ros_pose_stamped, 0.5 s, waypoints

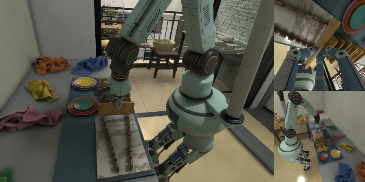R 354 79 138, 0 -28 -96, 0 -96 28, 2, tips 0 -12 146, 6 5 144, -5 4 146. Base. Camera 440 627 548, -24 -81 -53, -97 23 9
pose: {position: {x: 0.3535, y: 0.0787, z: 0.1383}, orientation: {x: 0.990, y: -0.001, z: 0.001, w: 0.141}}
gripper: {position: 0.0015}
thumb: {thumb_x: 0.0000, thumb_y: -0.0119, thumb_z: 0.1464}
index: {index_x: 0.0061, index_y: 0.0048, index_z: 0.1445}
middle: {middle_x: -0.0051, middle_y: 0.0043, middle_z: 0.1456}
base: {forward: 0.0000, left: 0.0000, turn_left: 0.000}

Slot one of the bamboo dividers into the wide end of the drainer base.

pose: {position: {x: 0.3519, y: 0.0772, z: 0.1338}, orientation: {x: 0.991, y: 0.009, z: -0.002, w: 0.133}}
gripper: {position: 0.0034}
thumb: {thumb_x: 0.0010, thumb_y: 0.0051, thumb_z: 0.1373}
index: {index_x: -0.0093, index_y: -0.0058, index_z: 0.1329}
middle: {middle_x: 0.0080, middle_y: -0.0097, middle_z: 0.1346}
base: {forward: -0.0002, left: -0.0001, turn_left: 0.000}
